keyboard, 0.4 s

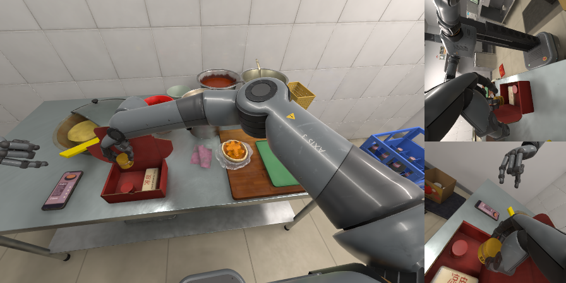R -329 462 364, 0 100 0, -100 0 5, 38, tips 16 19 123, 26 73 124, 6 74 125, -14 43 57. L -539 381 314, 40 76 51, -79 1 61, 47, tips 16 -3 123, 27 -89 125, 6 -44 75, -13 -40 66. Base. Head -8 46. Camera 626, 0 72 69, 100 0 0

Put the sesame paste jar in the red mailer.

R> a3 f60 s3 e1 x15
